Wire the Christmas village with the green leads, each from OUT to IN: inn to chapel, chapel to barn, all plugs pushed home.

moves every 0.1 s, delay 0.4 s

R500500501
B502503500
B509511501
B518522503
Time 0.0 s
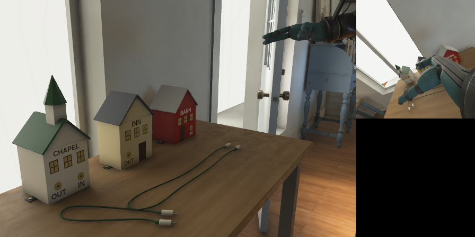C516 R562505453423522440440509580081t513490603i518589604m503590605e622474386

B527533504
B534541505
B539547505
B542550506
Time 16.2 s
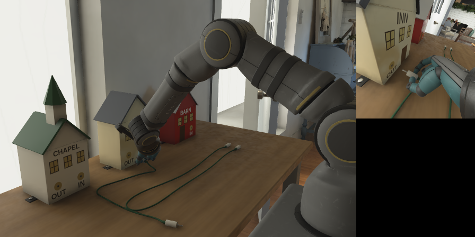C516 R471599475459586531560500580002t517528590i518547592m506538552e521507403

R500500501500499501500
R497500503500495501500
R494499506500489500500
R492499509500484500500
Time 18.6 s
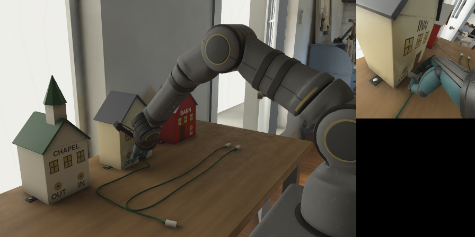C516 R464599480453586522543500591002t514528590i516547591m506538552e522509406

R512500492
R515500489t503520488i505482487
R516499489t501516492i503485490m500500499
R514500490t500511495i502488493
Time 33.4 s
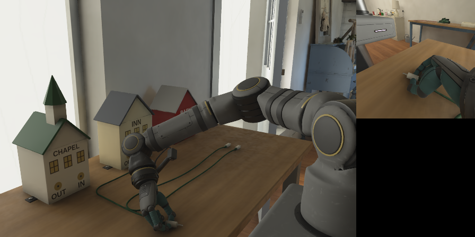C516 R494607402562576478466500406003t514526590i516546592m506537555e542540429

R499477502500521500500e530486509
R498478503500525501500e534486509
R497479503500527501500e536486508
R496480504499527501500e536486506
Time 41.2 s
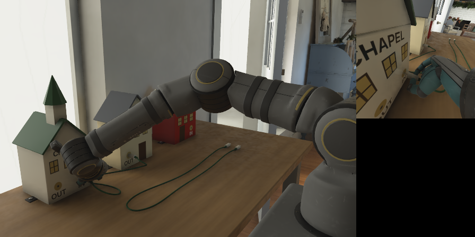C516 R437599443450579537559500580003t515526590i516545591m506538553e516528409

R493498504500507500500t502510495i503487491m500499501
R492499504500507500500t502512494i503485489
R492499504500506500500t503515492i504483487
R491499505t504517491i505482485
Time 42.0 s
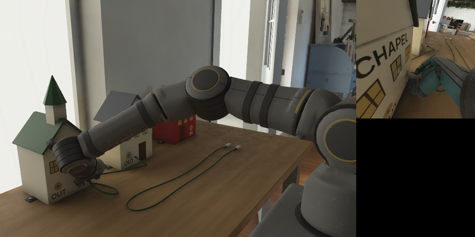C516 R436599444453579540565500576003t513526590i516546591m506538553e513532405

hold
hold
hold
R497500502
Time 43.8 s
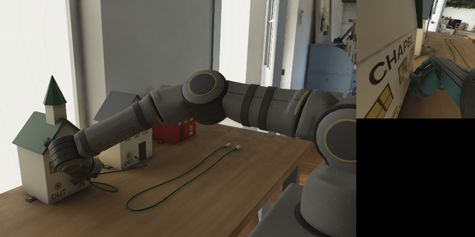C516 R434598445454579541567500575008t511524589i515551592m506538553e512533404

R523482485e516475514
R532475479
R537470475
R537469474m499500501
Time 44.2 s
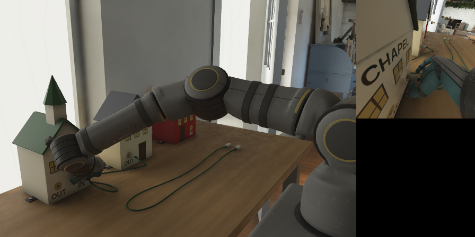C516 R436597443454579541566500575017t513519590i514559591m506537560e513531405

R533472477
R523481485
hold
hold
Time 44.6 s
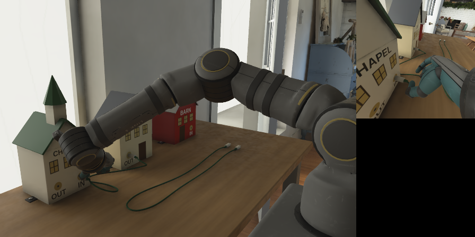C516 R444591438454579541566500575016t514520590i514559591m506537562e519521410

hold
R501499500
hold
B500499500
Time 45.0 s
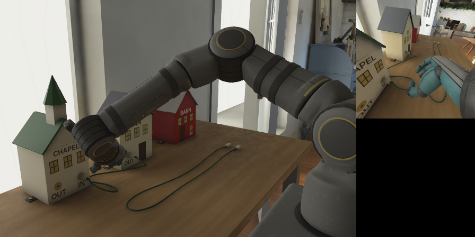C516 R452584432454578541566500575016t514520590i514559591m505537562e525513411

B500493500
B500480500
B500465500
B500452500
B500442500
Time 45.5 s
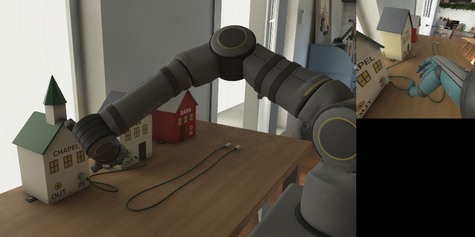C516 R453584432454579541567500575016t514520590i514559591m505537562e525512411

B500436500
B500434499
B500436499
B500441500
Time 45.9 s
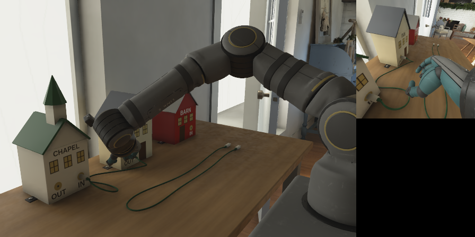C516 R461584444454579541567500575016t514520590i514559591m505537562e532512421

B500450500
B500462500
B500476500
hold
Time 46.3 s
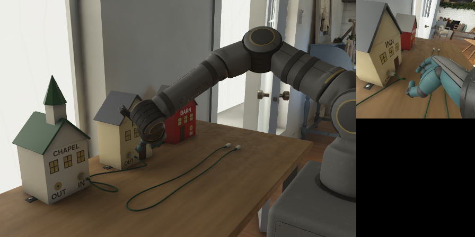C516 R477584466454579541567500574016t514520590i514559591m505537562e547512442

hold
hold
hold
hold
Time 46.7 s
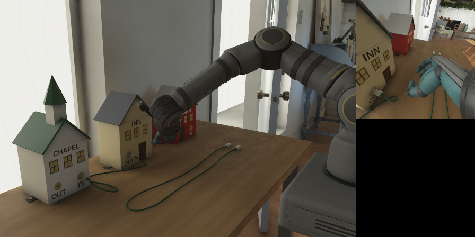C516 R485584477454579541567500575016t514520590i514559591m505537562e556512456

R510500508500501500500
R521500517500503500500
R537499529500507500500
R548500538500512500500
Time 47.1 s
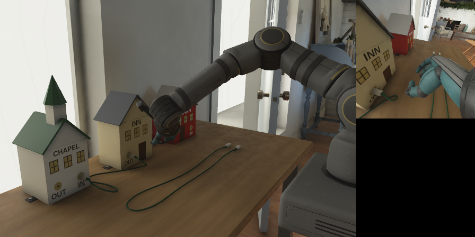C516 R484584477454579541567500575016t514520590i514559591m505537562e556512456

R553501542500517500500
R553502542500521500500e524496515
R548504538500525500500
R543505534500526500500
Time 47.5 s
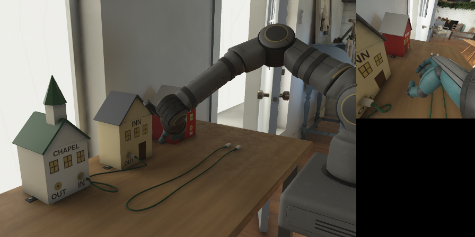C516 R491584482456579543569500572016t514520590i514559591m505537562e560510458

R538506530499527500500
R534507528500527500500
R532507525500528500500
R529508523500528499500
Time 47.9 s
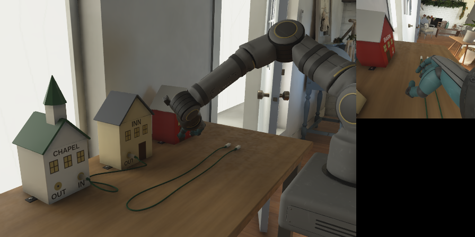C516 R507584494466578552583500555016t514520590i514559591m505537562e568508462

R527508521500528499500
R526509521500527500500
R525509520500527500500
R524510520500527500500
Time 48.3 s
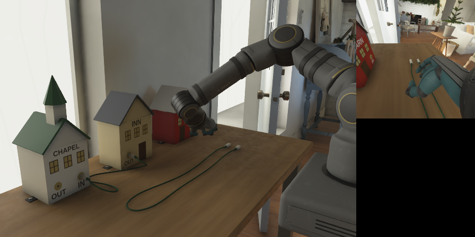C516 R518586503482579559596500529016t514520590i514559591m505537562e569511465

R523511519500527500500
R522512519500528500500
R522514519500528500500
R521516519500527500500
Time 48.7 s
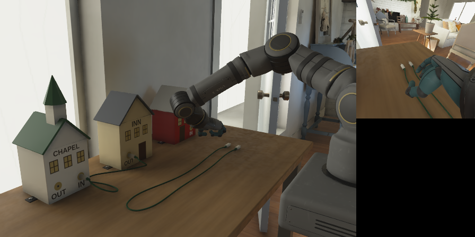C516 R527589509500579562600500501016t514520590i514559591m505537562e568516467

R518516517500523500500
R514515514500519500500
R509512510500512500500
R506509507
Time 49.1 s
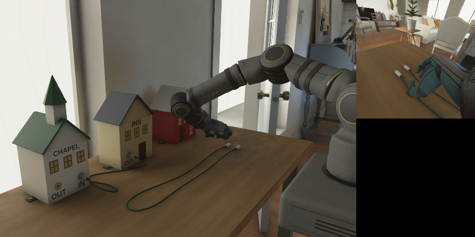C516 R534593515518579559596500471016t514520590i514559591m505537562e566523468

hold
hold
hold
hold
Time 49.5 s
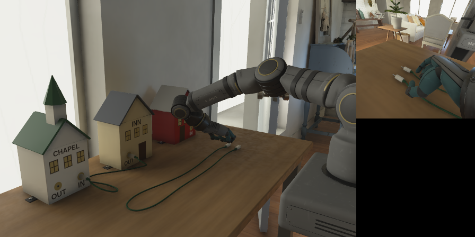C516 R539598519529579554588500453016t514520590i514559591m505537562e564532469

R506505507
R511510513
R515515518500501500500
R515517519
R513516516
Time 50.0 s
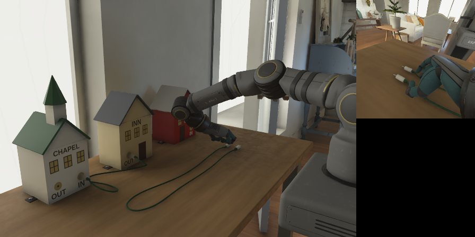C516 R539599520529579554588500452016t514520590i514559591m505537562e563534469

R510514512t500502500i500497500
R506511508t501505500i501495500
R504509505
Ri500496501
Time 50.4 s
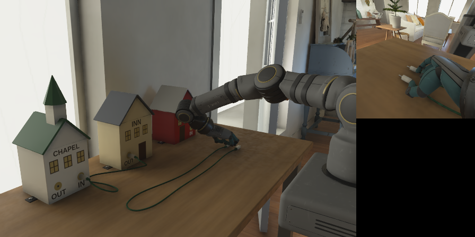C516 R543603525530579554588500452016t514520590i514559591m505537562e564537469

Ri500497501
Rt500501500i500495500
Rt500502500i501495500
Rt499498500i500495500
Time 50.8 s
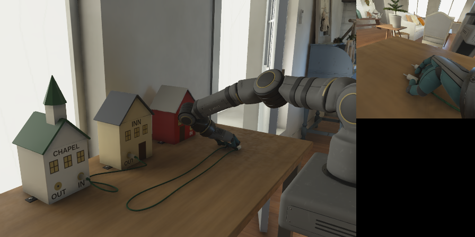C516 R545606527530579553587499451009t515524590i515554591m505537562e564540469

Rt500499500i500499500
Rt501509496i502492495m500500499
Rt502519490i503485489m501500497
Rt503524485i504480484
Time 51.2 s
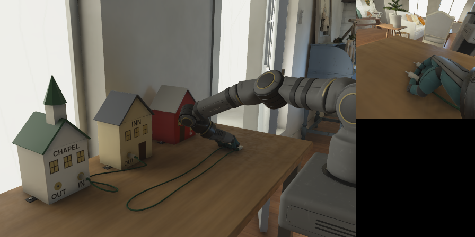C516 R545607528530579554587500452005t515525590i515549592m505537562e564541469

Rt503523486m500500497
Rt503523487i504479484m500500497
hold
Rt503519490i504481487m500500497
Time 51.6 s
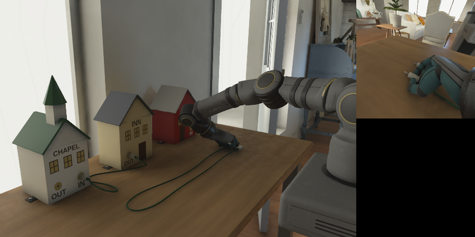C516 R545607528530579554588500452002t515527589i517547591m505537560e564541469

Rt502515493i503485490
Rt503516492i504484489m500500498
Rm500500498
R500500500t503519489i504481486m500500498
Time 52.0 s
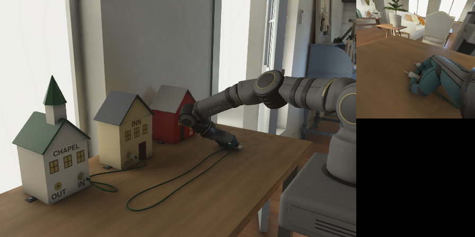C516 R545607528530579554588500452001t514529589i516547592m505537557e564541469

R500497500t503521487i505480484
R500493500t503522486i505479483m500501498
R500487500i505479482m500501499
R500479501500499500500t504522486
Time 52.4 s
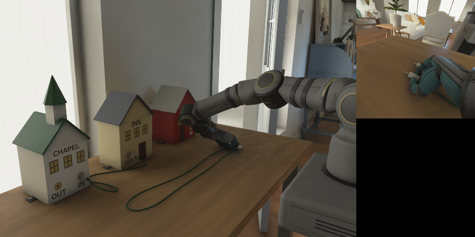C516 R545607528530579554587500452002t515528590i515547592m505537554e564541469

R500466501500497500500
R501453500500493500500
R501441500500490500500
R501434500500488500500
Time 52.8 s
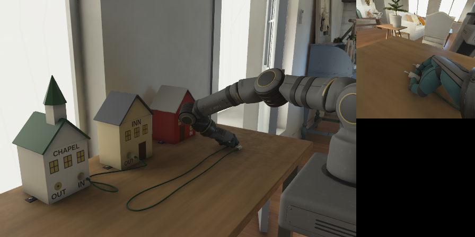C516 R545605527530579554588500452002t514529590i516547592m505538553e564540470

R501437500500489500500
R501445499500491500500
R501463499
hold
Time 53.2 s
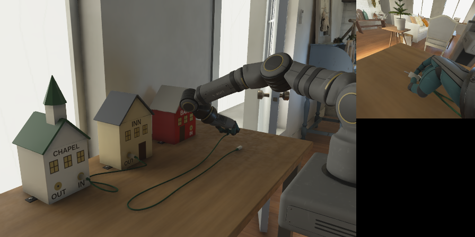C516 R545591528526579556591500458002t515529590i516547592m505538553e568529471

hold
hold
hold
B500501500
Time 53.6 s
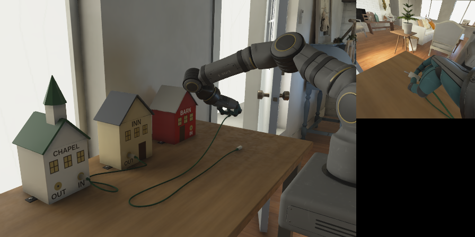C516 R545575528520579558594500467002t515529590i516547592m505538553e574516469

B500506500
B500516500
B500528500
B500539500
B500549500
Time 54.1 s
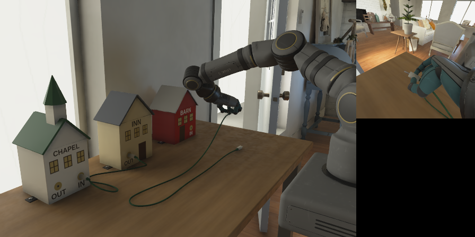C516 R545574528520579558594500467002t515529590i516547592m505538553e574514469

B500558500
R499499499 B500565500
B500569500
B500571500
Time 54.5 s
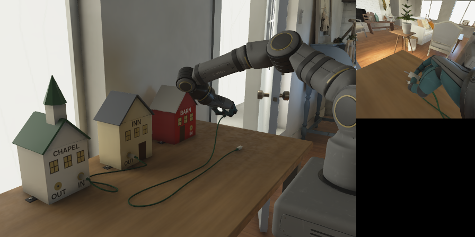C516 R538574518520579558594500467002t515529590i516547592m505538553e568514461

B500572501
B500570501
B501566500
B501560500
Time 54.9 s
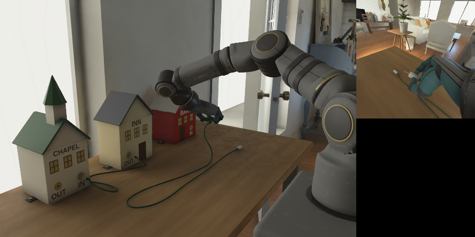C516 R523574496520579558594500467002t515529590i516547592m505538553e554514441

B500552500
B500542500
B500531500
B500520500
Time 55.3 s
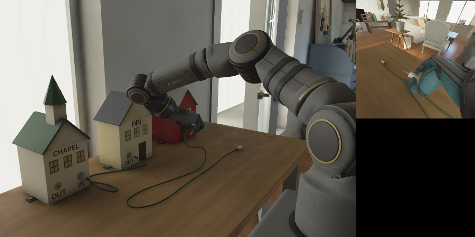C516 R507574474520579558594500467002t515529590i516547592m505538553e537514418

hold
hold
hold
hold
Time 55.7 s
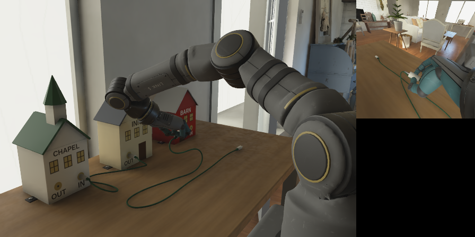C516 R497574461520579558594500467002t515529590i516547592m505538553e527514403

hold
hold
R493500493500496500500
R485499485500492500500
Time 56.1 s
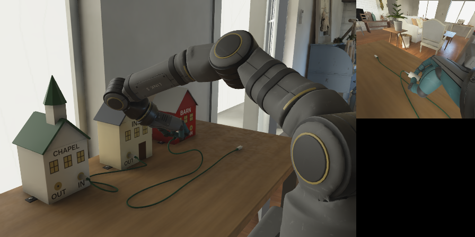C516 R497574460520579558594500467002t515529590i516547592m505538553e526515401

R474499475499485500500
R467499468499481500500
R464499465499478500500
R463501464499476500500
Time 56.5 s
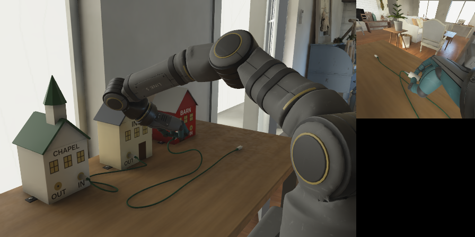C516 R496574459519579558595500468002t515529590i516547592m505538553e526514401

R464503465499475500500
R465505466499475500500
R466509467498475500500
R467511468498475500500e494496494
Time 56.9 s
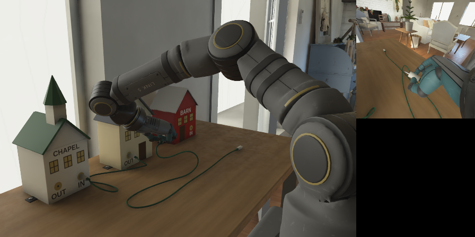C516 R486574450508579560599500487002t515529590i516547592m505538553e524510399

R468515470498475500500e494500496
R469518471499475500500
R469521471499475500500
R470523472499475500500
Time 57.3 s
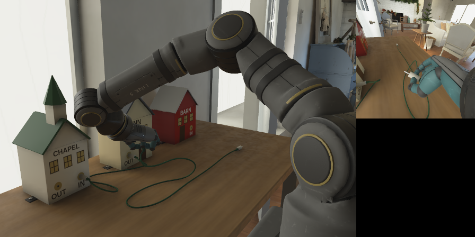C516 R475576440492580560599500514002t515529590i516547592m505538553e523506395

R470525472499475500500
R469526474499475500500
R467527476499475500500
R463528480499475499500
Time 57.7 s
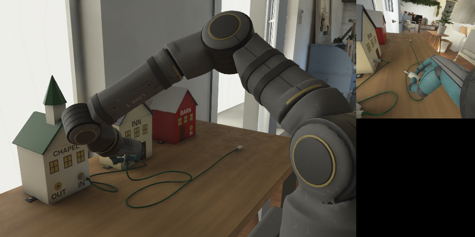C516 R464581431477581554592500539002t515529590i516547592m505538553e520507394

R458528487499476499500
R455525495499477499500
R458520502499483500500
R464514507499489500500e486523500
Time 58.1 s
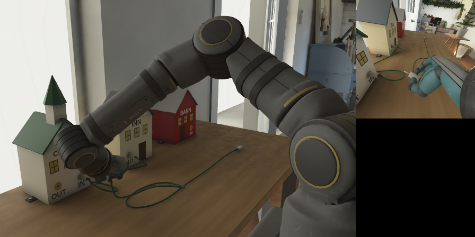C516 R454589423464581546579500562002t515529590i516547592m505538553e517509393

R474509509
R483505509
R490502506
R495500504t505522487
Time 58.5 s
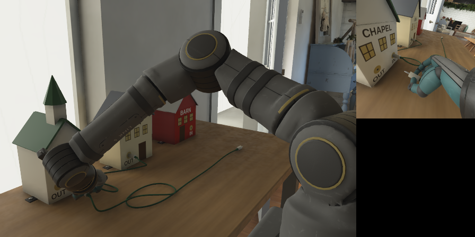C516 R441597420456582536563500578002t515529590i516547592m505538553e511515392

R497500502
R499500501
hold
hold
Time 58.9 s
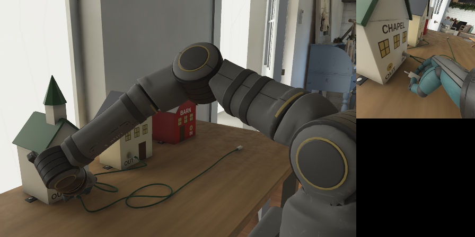C516 R435599422455582534561500580002t515529590i516547592m505538553e508520392

hold
hold
R501499501
hold
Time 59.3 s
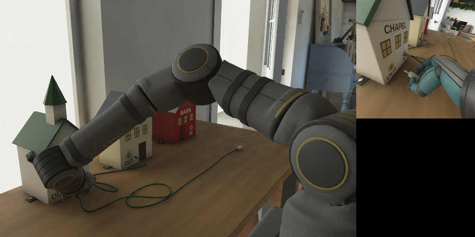C516 R434599423455582534561500580002t516529590i516547592m505538553e508520392

hold
hold
R496500503499499498500
R492501506498497496500
R488502508497496495500
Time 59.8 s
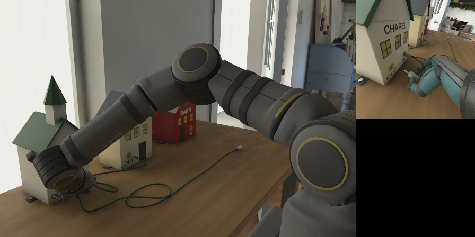C516 R435599423455582534561500580002t516529590i516547592m505538553e508520392

R487502509496496494500
R488501509497497496500
R489500509
R491499508
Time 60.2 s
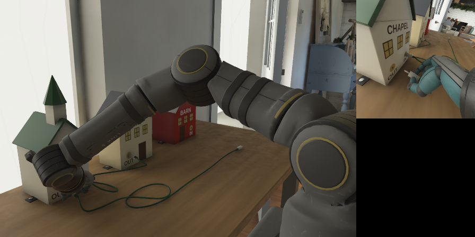C516 R433599424456584533559500580002t516529590i516547592m505538553e507521392

R492500506
R493500504
R495499504
R496499503
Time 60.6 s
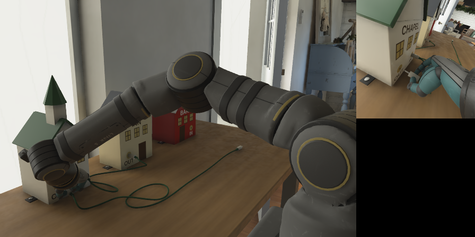C516 R430599426459586529557500582002t516529590i516547592m505538553e505524391

R497499503
R498498502
R498498502
R499497502
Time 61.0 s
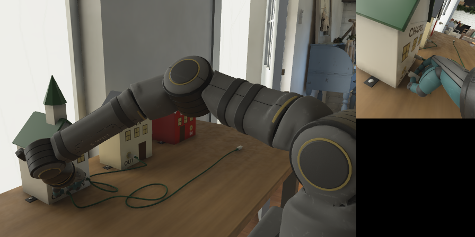C516 R427599428459586529557500582002t516529590i516547592m505538553e504525390

R499497502
Ri506479481
hold
R500498501
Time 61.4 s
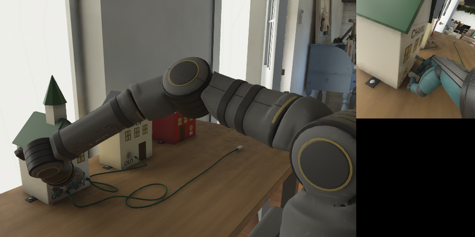C516 R427599428459586529557500582002t516529590i516547592m505538553e504526390

hold
hold
hold
R498498502500502500500
